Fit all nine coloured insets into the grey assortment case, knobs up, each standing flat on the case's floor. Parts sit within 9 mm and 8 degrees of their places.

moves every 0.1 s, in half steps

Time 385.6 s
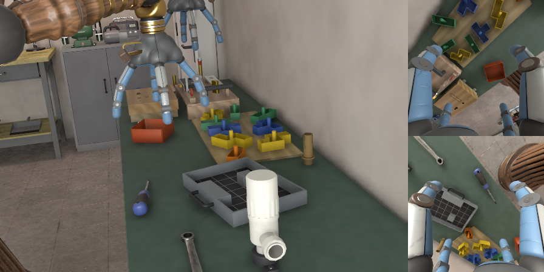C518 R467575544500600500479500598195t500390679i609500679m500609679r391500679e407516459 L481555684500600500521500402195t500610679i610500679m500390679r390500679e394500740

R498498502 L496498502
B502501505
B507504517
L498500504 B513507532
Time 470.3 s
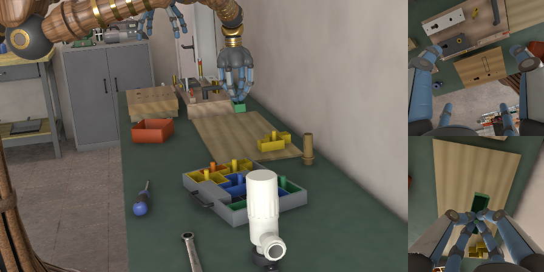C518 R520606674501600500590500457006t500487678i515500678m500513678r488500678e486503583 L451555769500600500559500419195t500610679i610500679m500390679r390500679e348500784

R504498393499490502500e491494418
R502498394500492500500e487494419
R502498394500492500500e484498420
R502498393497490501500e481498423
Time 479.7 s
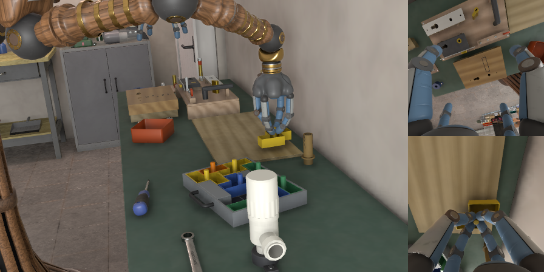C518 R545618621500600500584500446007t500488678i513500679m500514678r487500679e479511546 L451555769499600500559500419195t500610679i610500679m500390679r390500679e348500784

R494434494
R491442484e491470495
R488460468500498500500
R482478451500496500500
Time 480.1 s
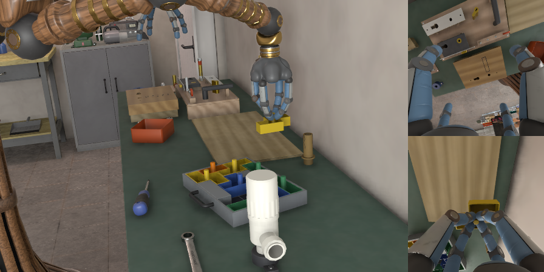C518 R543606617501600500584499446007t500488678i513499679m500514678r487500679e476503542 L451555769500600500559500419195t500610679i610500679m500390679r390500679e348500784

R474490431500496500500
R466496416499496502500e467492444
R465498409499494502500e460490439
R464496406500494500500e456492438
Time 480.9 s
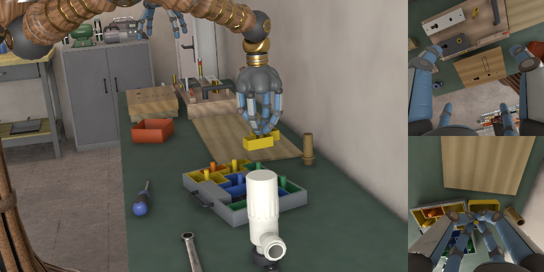C518 R530606578500600500589500454007t500488678i513499679m500514678r487500679e455498513 L451555769500600500559500419195t500610679i610500679m500390679r390500679e348500784

R466498405500496500500e447496451
R464498406499494502500e447498453
R464496406499494502500e446500455
R464496406500494500500e445500459
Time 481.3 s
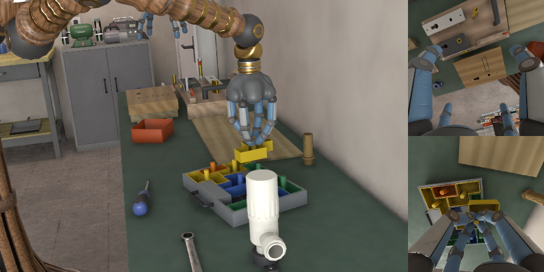C518 R523606557500600500590500457007t500488678i513499679m500514678r487500679e441497502 L451555769500600500559500419195t500610679i610500679m500390679r390500679e348500784

R464498406500494500500e444502461
R465498407498494499500e446500466
R467498409498496499500e449504469
R468500416499496502500e454506473
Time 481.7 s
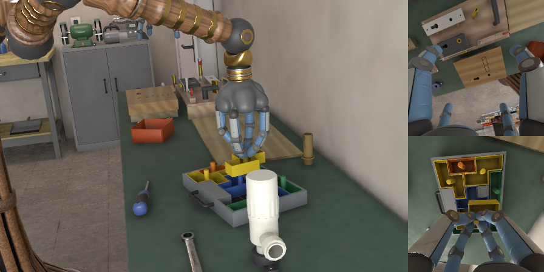C518 R515606536501600500592499461007t500488678i513499679m500514678r487500679e427497493 L451555769500600500559500419195t500610679i610500679m500390679r390500679e348500784

R474510431499496502500e467512480
R480522448e481506489
R486528467500498500500e495506496
R490526481e504508499
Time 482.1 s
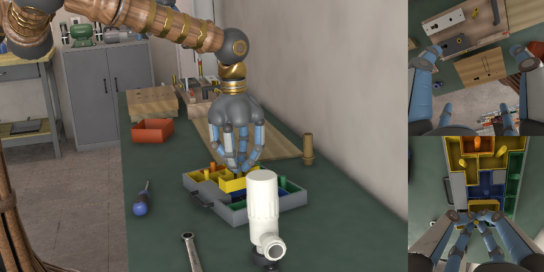C518 R511610524500600501593500464007t500488678i513499679m500514678r487500679e421498489 L451555769500600500559500419195t500610679i610500679m500390679r390500679e348500784

R494520494
R496512499498500499500
R497506501
R497502501
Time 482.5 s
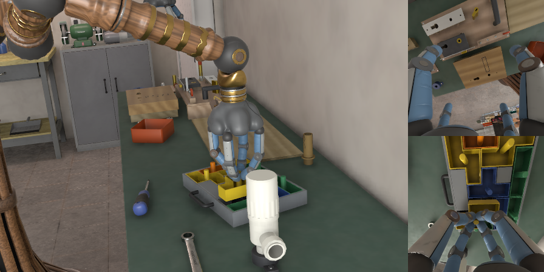C518 R511614523500600500593500464007t500488678i513499679m500514678r487500679e421500489 L451555769500600500559500419195t500610679i610500679m500390679r390500679e348500784

hold
hold
hold
R496500501499498497500
R496504501
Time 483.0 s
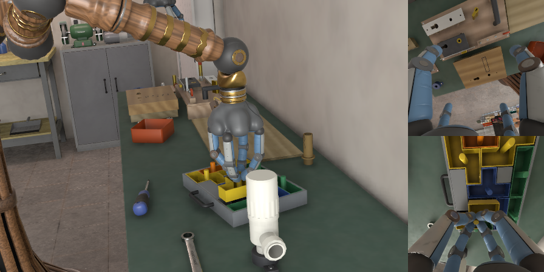C518 R511614523501600499593499464007t500488678i513499679m500514678r487500679e421500489 L451555769500600500559500419195t500610679i610500679m500390679r390500679e348500784

R496510501
R496516501
R497520501
R498522499
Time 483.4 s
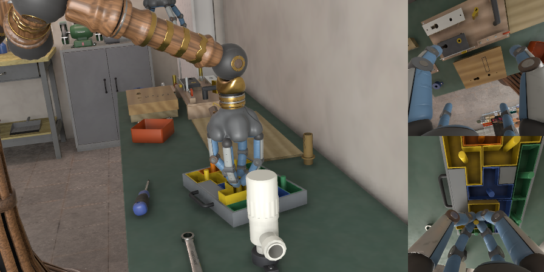C518 R510618523501600499594499465007t500488678i513499679m500514678r487500679e422502489 L451555769500600500559500419195t500610679i610500679m500390679r390500679e348500784

R497520501
R497516501
R497510501
R496504499
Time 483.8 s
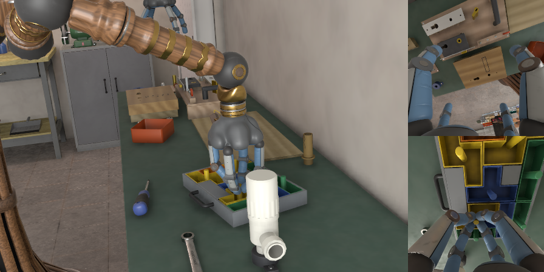C518 R511623523501600499594499465007t500488678i513499679m500514678r487500679e423505488 L451555769500600500559500419195t500610679i610500679m500390679r390500679e348500784

R496500499
hold
R497498501
hold
Rt500513492i478500486m500479487r522500486
Rt500505498i492500496m500493496r508500496
R497500501t500499500i501500500m500501500r499500500
Rt500499500i501500500m500501500r499500500
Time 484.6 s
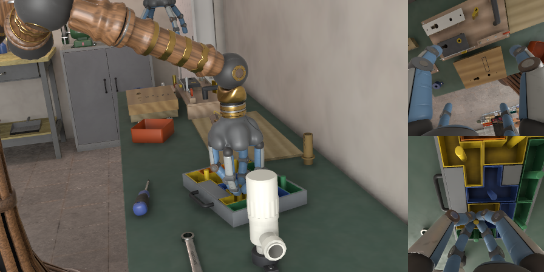C518 R510623523501600499594499465010t500486679i515500679m500516679r485500679e423506488 L451555769500600500559500419195t500610679i610500679m500390679r390500679e348500784

Rt500498499i502500499m500501499r498500499
Rt500498499i502500499m500502499r498500499
Rt500494500i506500500m500505500r494500500
R496490499t500491500i508500500m500508500r492500500e505492504
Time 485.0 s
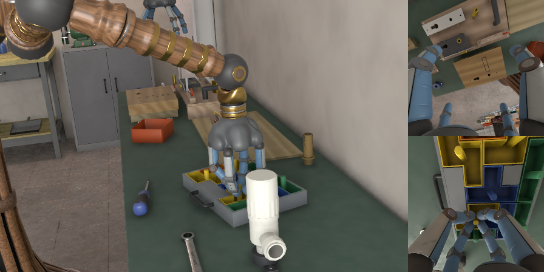C518 R511623523501600499594499465016t500483677i518500678m500518678r481500678e423506488 L451555769499600500559500419195t500610679i610500679m500390679r390500679e349500784

R496480499t500490501i506500500m500505500r494500500e502484505
R497462501t500495501m500503501r497500500
R497444503t500500501
R498422506e493450513
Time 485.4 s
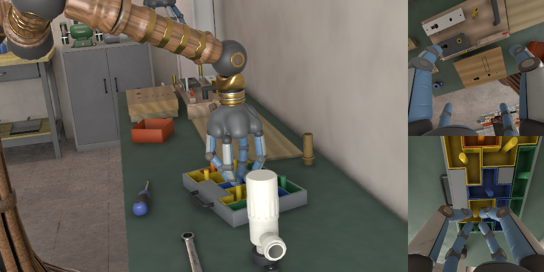C518 R510614523501600499594499465027t500476679i523500678m500523679r477500678e421501489 L451555769500600500559500419195t500610679i610500679m500390679r390500679e348500784

R500408511t500502500e498432523
R505406523e504438525
R506414532501498503500e506452524
R506434536e512472519
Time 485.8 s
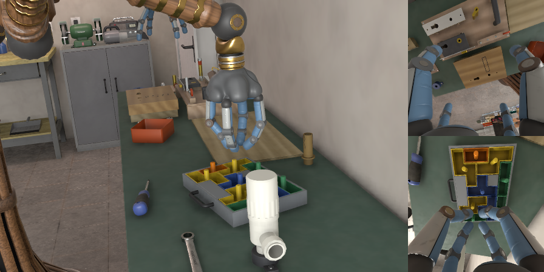C518 R512594528501600500594499465026t500477679i523500678m500523679r477500678e420487493 L451556769500600500559500419195t500610679i610500679m500390679r390500679e348500784

R507454534e514498507
R506474525e513516498
R503488516e512520496
R499494508
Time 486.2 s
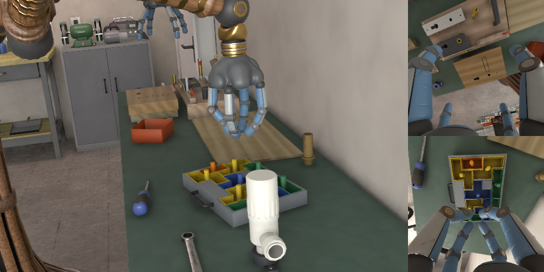C518 R513590533500600500594500466026t500477679i523500678m500523679r477500678e421487494 L451555769499600500559500419195t500610679i610500679m500390679r390500679e349500784

hold
hold
hold
hold
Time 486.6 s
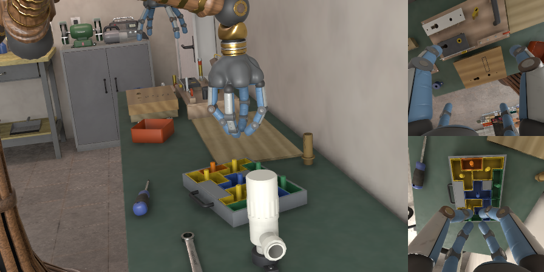C518 R513589534500600500594500466026t500477679i523500678m500523679r477500678e421487494 L451555769500600500559500419195t500610679i610500679m500390679r390500679e348500784

hold
hold
hold
hold
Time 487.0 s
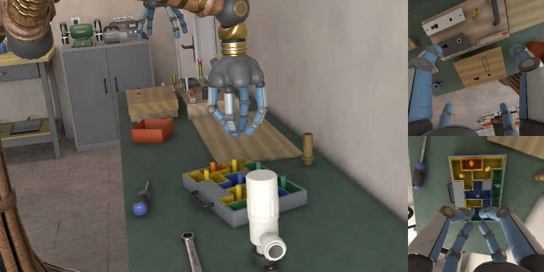C518 R513590533500600500594500466026t500477679i523500678m500523679r477500678e421488494 L451555769500600500559500419195t500610679i610500679m500390679r390500679e348500784

hold
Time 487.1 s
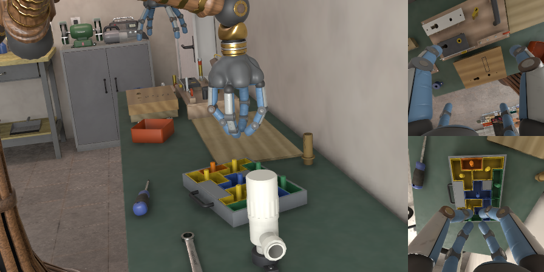C518 R513590533500600500594500466026t500477679i523500678m500523679r477500678e421488494 L451555769500600500559500419195t500610679i610500679m500390679r390500679e348500784

hold
hold
hold
hold
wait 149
done
